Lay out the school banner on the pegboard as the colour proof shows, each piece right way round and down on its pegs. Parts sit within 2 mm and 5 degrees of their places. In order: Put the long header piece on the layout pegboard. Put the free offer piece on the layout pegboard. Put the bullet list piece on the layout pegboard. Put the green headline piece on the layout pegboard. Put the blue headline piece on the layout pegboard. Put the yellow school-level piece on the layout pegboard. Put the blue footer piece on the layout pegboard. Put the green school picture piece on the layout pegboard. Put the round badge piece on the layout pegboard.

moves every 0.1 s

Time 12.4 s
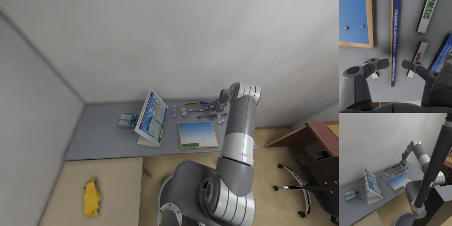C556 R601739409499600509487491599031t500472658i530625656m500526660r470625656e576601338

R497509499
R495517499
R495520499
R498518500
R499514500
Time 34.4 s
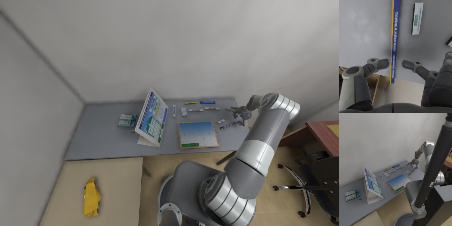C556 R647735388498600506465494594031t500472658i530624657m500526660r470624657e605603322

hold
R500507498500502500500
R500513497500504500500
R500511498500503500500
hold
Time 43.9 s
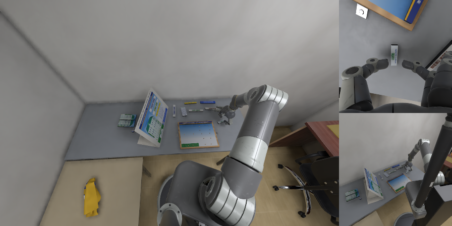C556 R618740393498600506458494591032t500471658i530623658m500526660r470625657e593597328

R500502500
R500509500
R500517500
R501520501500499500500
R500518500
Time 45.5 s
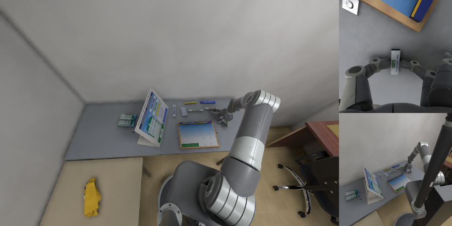C556 R618750393498600506457494590019t500477658i530623658m500519660r470625657e594606330

Rt500503500m500495500
Rt500500499i500501499m500498498r500499501
Rt500500499i500498502m500497498r500495504
Ri500496504r500493506
Rt500503499i500495504m500496499r500493506
Ri500495504r500492506
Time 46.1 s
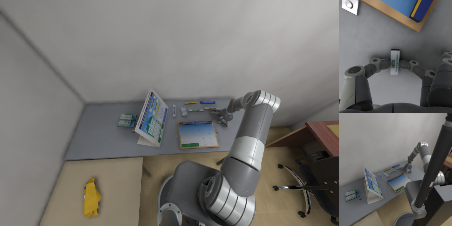C556 R618750393498600506457494590017t500477658i530619662m500517660r470619662e594606330

hold
Ri500495503
Rr500496503
R499495499500499500500i500496503m500496498r500495503
R498485498500498500500t500502499i500495503
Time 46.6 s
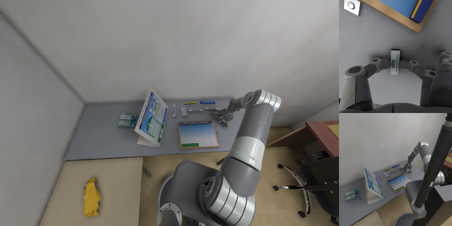C556 R618749392497600506457494590017t500478658i530613667m500517660r470609669e594605330

R492479494500491500500
R481480486500481500500
R471484478499471500500
R465488473499464500500
R462492471500460500500
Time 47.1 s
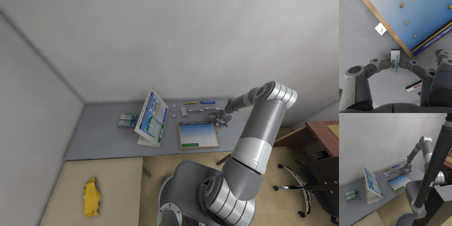C556 R604740382496600504419494558017t500478658i530608669m500517660r470608669e594590326

R460495470500459500500
R459496470499459500500
R460497470499460500500e491484498
R461497470499460501500e489486499
R460498470499460501500e487488501
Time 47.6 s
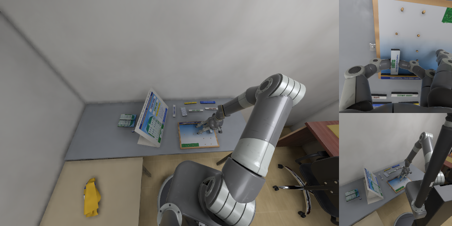C556 R582737365494600500402494484017t500478658i530608669m500517660r470608669e590580323

R460498470499460500500e485489502
R459498470499460500500e481489504
R459499470500460500500
R460500470500459500500
R460500470499460500500
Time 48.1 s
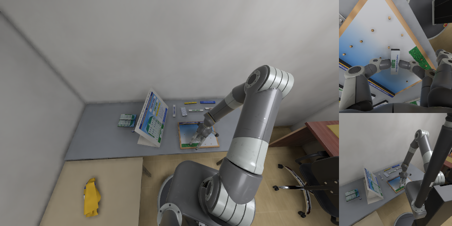C556 R560737349497600496442495419017t500478658i530608669m500517660r470608669e577574326

R459500469499460500500
R462502471499462500500
R466503474499466500500
R474506480500474500500
R483510487500484500500
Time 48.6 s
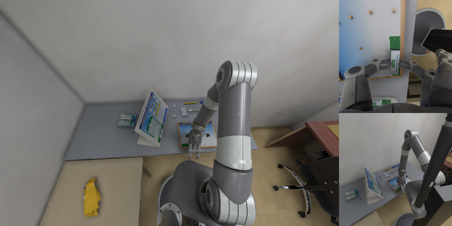C556 R542739335500600494500494400017t500478658i530608669m500517660r470608669e551571331

R491511493499492500500
R498507498499497500500
R501503500
R500502499
R499502499501500500500
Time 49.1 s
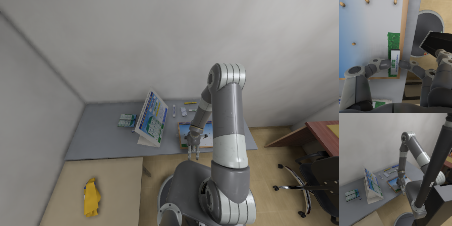C556 R540742334500600494505494400017t500478658i530608669m500517660r470608669e545575333

hold
hold
hold
hold
R500503500
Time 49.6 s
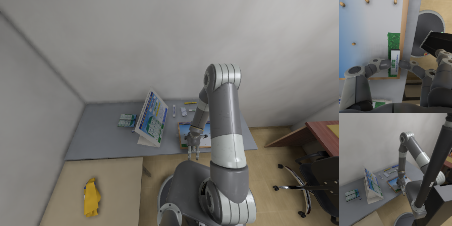C556 R540742334500600494505494400017t500478658i530608669m500517660r470608669e541575333

R500506500
R500507501
R500506501
R500505500
R500504500
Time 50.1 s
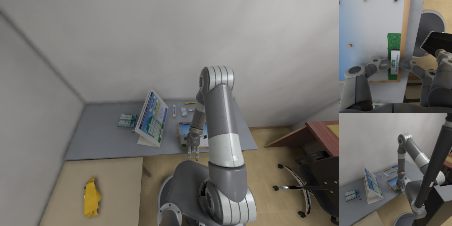C556 R541746334500600494505494400016t500478658i530608669m500517660r470608669e538578335

hold
hold
Rt500501500m500497499
R500499500m500499500
Rt500499500m500501500
Rt500498500m500502500
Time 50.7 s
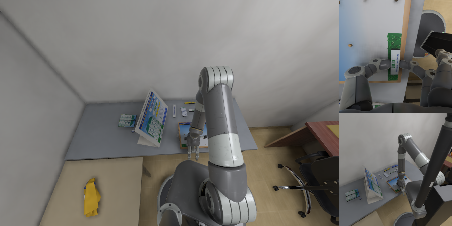C556 R541746334500600494505494400018t500477658i530608669m500518661r470608669e538578335

Rt500496500m500503500
Rt500495500m500504499
Rt500493500i500508495m500508500r500508495
Rt500496500i500512492r500512491
Ri500512491m500505500r500513490
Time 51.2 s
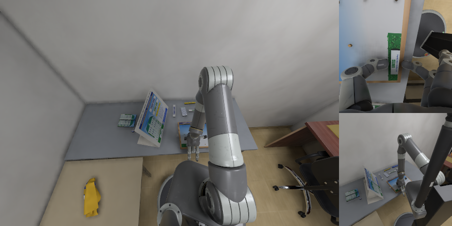C556 R541746334500600494505494400032t500471658i530617664m500526660r470616664e538578335

Ri500509493r500510492
R500499500500501500500t500498500i500506495m500502499
R500492503500504500500t500491503m500510504r500504497
R499486508500508500500t500488510m500518517
R499485519500518500500t500476518i500501499m500525518
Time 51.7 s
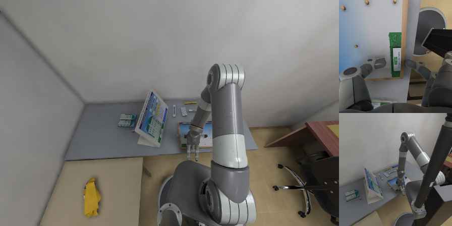C556 R540742337500600494495494400055t500462663i530624658m500541671r470625657e545575334

R498488529501529500500t500473515m500521511
R497492537501537500500t500474509m500521504
R496494541501541500500
R496495543501543500500
R496496542501543500500t500498499
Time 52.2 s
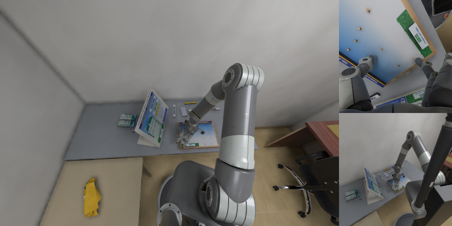C556 R538738358498600497428496430110t500433676i530625657m500565679r470625657e559575332

R496496543501542500500e495507505
R496496543501542500500
R496497543501542499500
R496498543500542499500
R496497543500542499500
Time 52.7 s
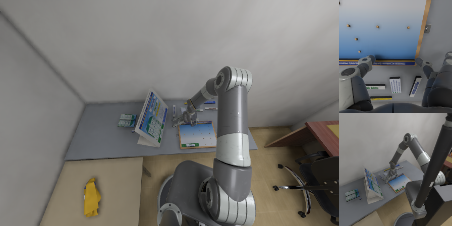C556 R536736382497600499400497506110t500433676i530625657m500566679r470625657e554580336

R496497542501543499500
R497497542501542499500
R496498542500542499500
R496498543500542499500
R496499543500542499500
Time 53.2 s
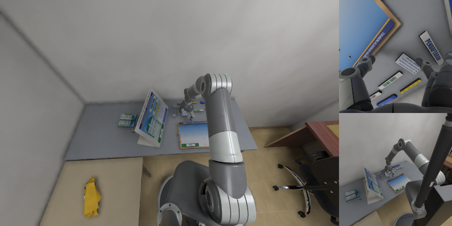C556 R534735405499600500437500578110t500433676i530625657m500566679r470625657e543590340

R497499540500539499500
R497499535500535499500
R498501527501527500500
R498503518501517500500
R500503508501508500500
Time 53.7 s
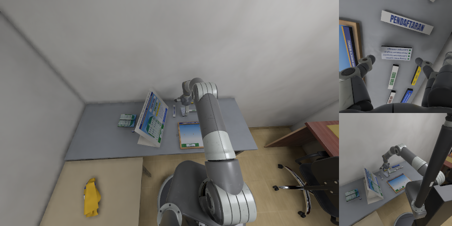C556 R533736421500600499484501599110t500433676i530625657m500566679r470625657e536604344

R500501502
hold
hold
hold
R501509501
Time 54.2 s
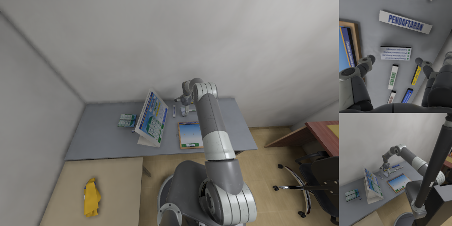C556 R533736421500600500484500599110t500433676i530625657m500566679r470625657e536605344

R501518501500499500500
R500521500
R500518500
R500513499
R500509500
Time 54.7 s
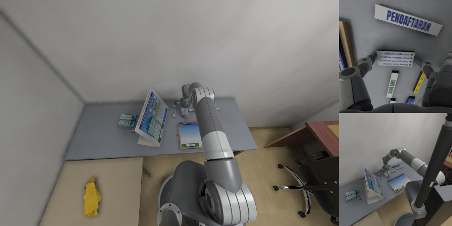C556 R533745421500600500484500599110t500433676i530625657m500566679r470625657e536613345

hold
hold
Rt500505500m500496500
Rt500506500
hold
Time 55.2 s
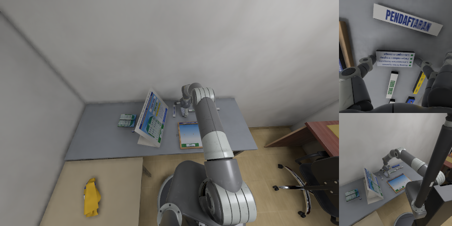C556 R533746421500600501484499599105t500436676i530625657m500564678r470625657e536613345

R501501499m500495500
Rm500495500
Rm500495500
Rt500502500m500495500
Rt500503500m500494500
Rt500500499m500499500
Rt500501500i500498502m500495501r500498502
Rt500501500i500494505m500494501r500495504
Rt500502501r500494505
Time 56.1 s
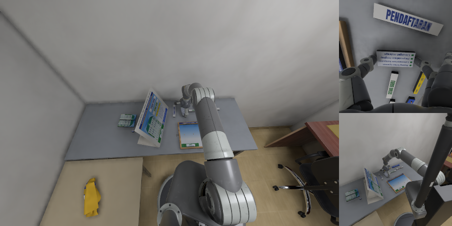C556 R533746421500600501484499599100t500438676i530623659m500561678r470623658e536613345

Ri500495504r500495504
Rt500503500i500494504r500493505
Ri500494505r500493505
R500500499i500494505r500493505
R501492498499499500500t500502500i500495503m500494500
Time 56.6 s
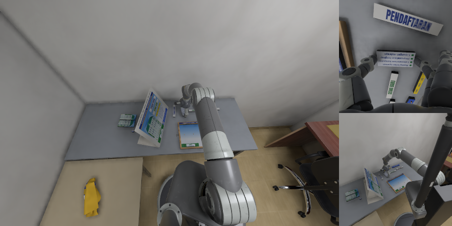C556 R533746421500600501484499599099t500438676i530614666m500561678r470613666e536613345

R503482496499497500500i500500499
R509477487500492500500
R516479475500486500500i500499500
R524484463500479500500
R528488455499474500500
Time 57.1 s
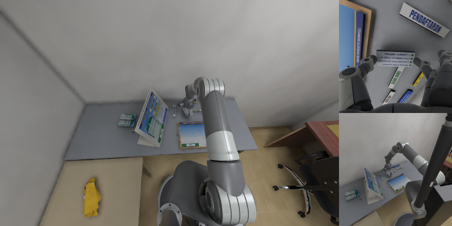C556 R540736411500600501463499593099t500438676i530611667m500560678r470611667e542595342

R531492451499472500500
R531494451499471500500
R531496450499471500500
R531497450499471500500
R532498450499471500500
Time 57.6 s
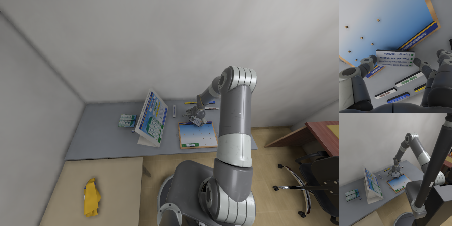C556 R556733384500600501419499559099t500438676i530610667m500559678r470611667e559578334

R532498451499472500500
R532499451499472499500
R530501451499472499500
R527503456499475500500
R523505464499480500500
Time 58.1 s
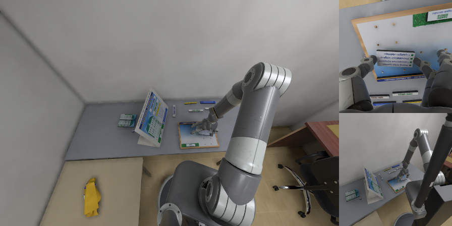C556 R573733357500600501400500509099t500438676i530610667m500559678r470611667e575570325

R516508476500487500500
R508511487500493500500
R503509495499497500500
R501505499
R500503500
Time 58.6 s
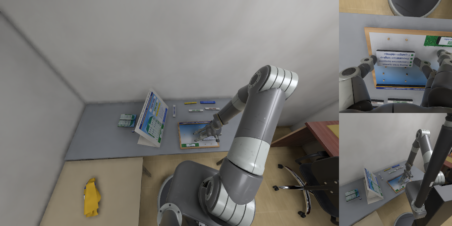C556 R578737350500600500400500495099t500438676i530610667m500559678r470611667e579573325

hold
hold
R500500500
hold
hold
R500503500
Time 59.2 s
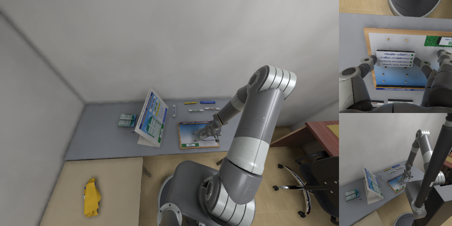C556 R578738350500600500400500495099t500438676i530610667m500559678r470611667e578573325

R500505501
R500506501
R500506500
R500506499
R500504499
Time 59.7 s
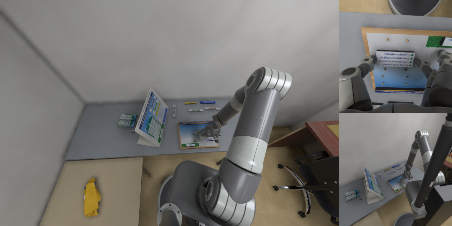C556 R578741350500600500400500495099t500438676i530610667m500559678r470611667e578576327

R500502500
hold
hold
Rm500497500
R500499500t500501500m500499500
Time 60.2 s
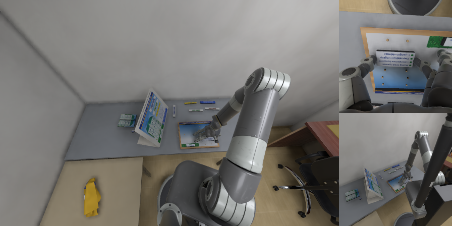C556 R578742350500600500400500495099t500438676i530610667m500560678r470611667e578576327

Rt500499500m500501500
Rt500497500m500502500
Rt500496500m500503500
Rt500495500m500504500
Rt500495500i500507495m500505500r500506495
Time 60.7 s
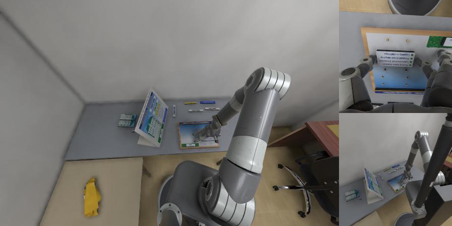C556 R578741350500600500400500495107t500434676i530610667m500563678r470611667e578576327

Ri500509494r500510493
Rt500498500i500509493r500511492
R500498500t500498500i500507495m500502500r500508494
R499492504t500490500i500506495m500510500
R498485510t500481500i500504497m500518500r500502498
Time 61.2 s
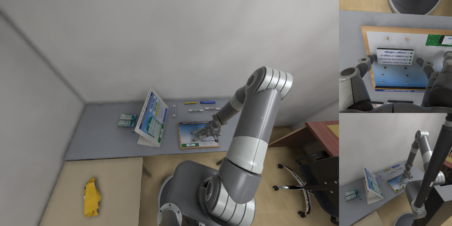C556 R577739352500600500400500495121t500427676i530622659m500571678r470623658e578575326

R495485525t500485501i500503498m500518500
R492489541
R489494556500501500500t500495500m500504500r500503497e494512509
R487497563t500495499e491519514
R486498565500501500500t500497499e492525517
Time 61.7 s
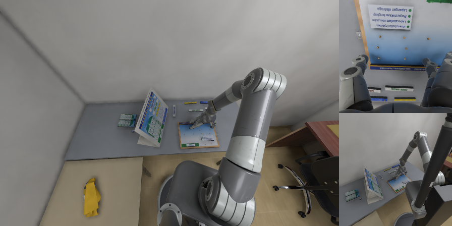C556 R572734378500600500400500496151t500412676i530625657m500586678r470622659e577578329

R487498566
R487499566
R487500565501501500500
R488501561
R489501555
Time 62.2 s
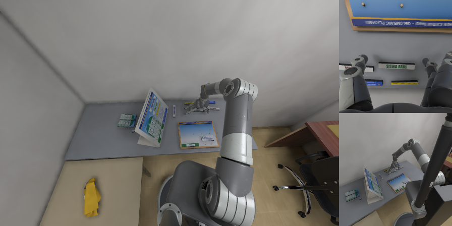C556 R565734413499600499400499498151t500412676i530625657m500586678r470622659e570597339

R492502542
R495504528
R498503515
R500501505
hold
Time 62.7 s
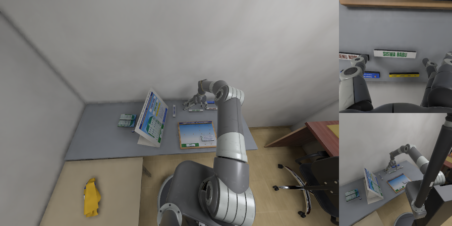C556 R563736424500600500400500497151t500412676i530625657m500586678r470622659e565610343

hold
hold
hold
R500509501500501500500
R500518501
R500521501
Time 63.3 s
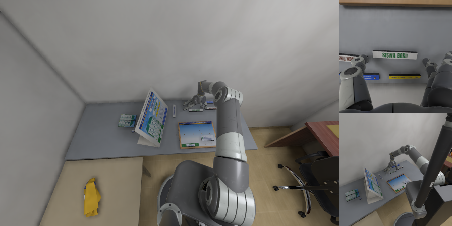C556 R563739424500600500400500498151t500412676i530625657m500586678r470622659e565614343

R501518501
R501514500
R500509500
hold
hold
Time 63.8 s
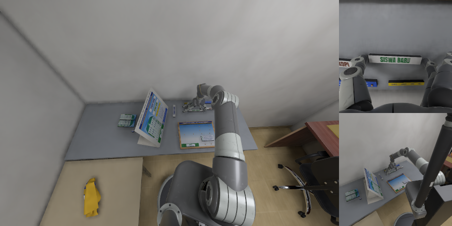C556 R563746424500600500400500498151t500412676i530625657m500586678r470622659e564619344

hold
hold
Rt500505500m500495500r500502498
hold
Rt500505500
Rt500503500m500496500r500503497
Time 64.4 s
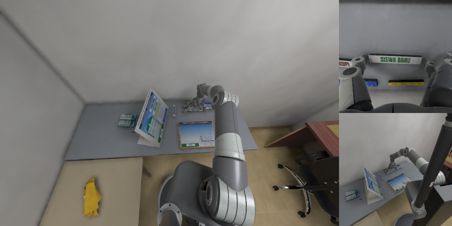C556 R563746424500600500400500498142t500416676i530625657m500582678r470621660e564619344

Rt500501500m500499500
Rt500501501i500499501m500495501r500502498
Ri500496503r500499500
Rt500503501i500495505m500494501r500498501
Ri500495504r500499501
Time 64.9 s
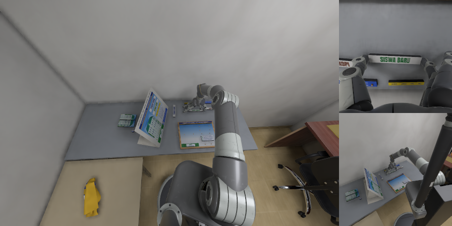C556 R563746424500600500400500498141t500416676i530621660m500580678r470617664e564619344

Rt500504501i500493505r500501499
Ri500494505r500502498
R500495499500501500500i500494505
R501485498500503500500i500495503r500498502
R502479493500511500500i500499500r500495503
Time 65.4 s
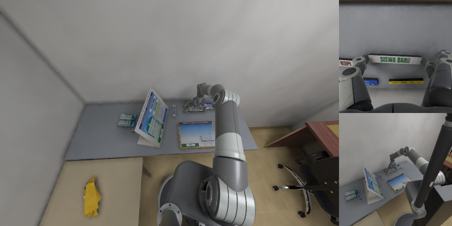C556 R563743424500600500400500500140t500416676i530613667m500580678r470617664e565616343

R504479485500524500500
R505483478499535500500i500499500r500498501
R506488474499541500500r500498501
R507493472500544500500
R507494472500545500500
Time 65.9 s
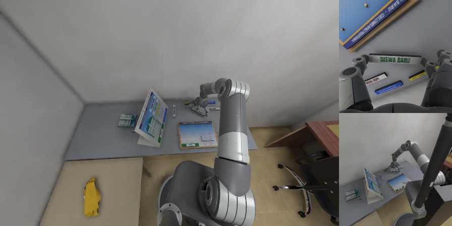C556 R566735412500600501421500562140t500417676i530610667m500580678r470611667e565598340

R507495472499545500500
R507496472499545500500
R506498472499544500500
R507498472499544500500
R507498472499544500500
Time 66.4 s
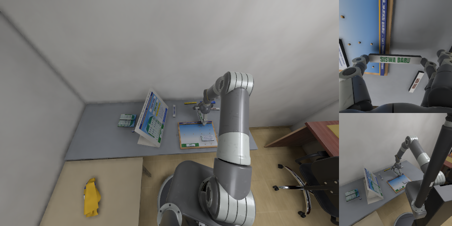C556 R570733397500600500496500600140t500417676i530610667m500580678r470610668e560586337

R506498472500544500500
R507499472500544500500
R507499472499544500500
R507499472499544500500
R506500472500545500500
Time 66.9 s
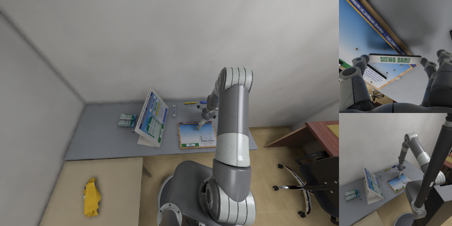C556 R573733381500600500573500568140t500417676i530610667m500580678r470610668e554579335

R506502474500543499500
R506503476500539500500
R505506480500531500500
R504510487500520500500
R501511493499510500500
